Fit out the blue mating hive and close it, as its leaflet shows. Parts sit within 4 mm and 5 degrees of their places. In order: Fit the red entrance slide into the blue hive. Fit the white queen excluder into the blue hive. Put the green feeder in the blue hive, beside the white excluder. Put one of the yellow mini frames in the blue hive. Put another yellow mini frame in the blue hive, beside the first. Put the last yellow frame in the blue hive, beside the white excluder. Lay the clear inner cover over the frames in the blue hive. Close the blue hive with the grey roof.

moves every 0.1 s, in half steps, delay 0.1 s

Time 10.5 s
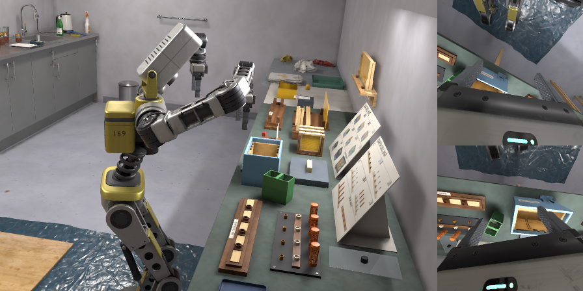C520 R531634693500600500484500599110e515591623 L483615734500600500484500599110e452577796

hold
R500494500 L500496500
R500482500e500482500 L500482500e500482500
R500466500e500464500 L500466500e500464500
R500454500e500454500 L500452500e500454500
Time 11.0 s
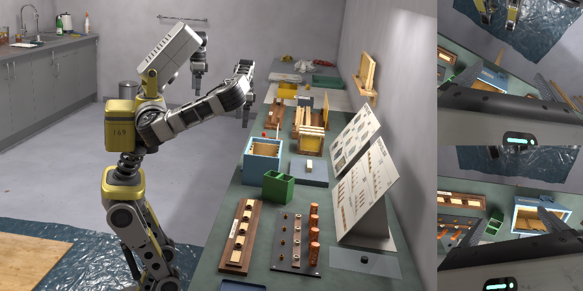C520 R531629693500600500484500599110e515587623 L483610734500600500484500599110e452573796

R500446500e499454502 L500446500e500454497
R500450500e499456502 L500450500e500456497
R500458500e500458500 L500458500e500460500
R500460500e500460500 L500460500e500460500
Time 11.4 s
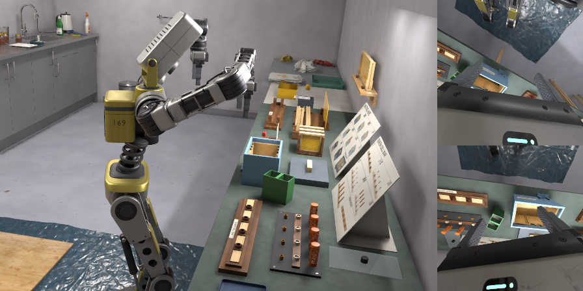C520 R531619693500600500484500599110e514577624 L483600733500600500484500599110e452563796

R500462500e500460500 L500464500e502460501
R500472500e503464497 L500474500e500462503
Re503480497 L500488500
hold
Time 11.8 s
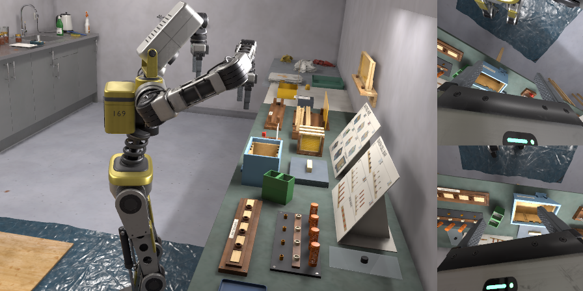C520 R531614693500600500484500599110e515570623 L483595733500600500484500599110e452556796

hold
hold
hold
hold
L500500500 B500500505
